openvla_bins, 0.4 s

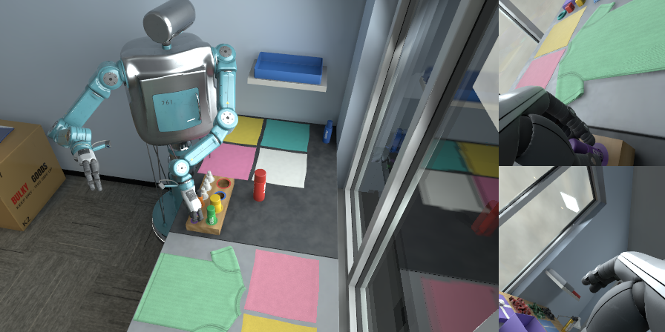R -482 65 1108, 32 95 -3, 31 -14 -94, 96, tips 15 -12 123, 21 106 124, 4 106 125. L -229 210 1429, -4 71 70, -63 -57 53, 10, tips 15 -34 124, 21 -58 125, 4 -59 125. Base. Camera 1193, 2 -73 -68

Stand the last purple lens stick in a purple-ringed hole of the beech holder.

128 128 128 128 128 128 255 128 128 128 128 128 128 128 128 128 127 128 128 128 128 128 0 129 126 127 129 129 128 128 128 128 128 128 128
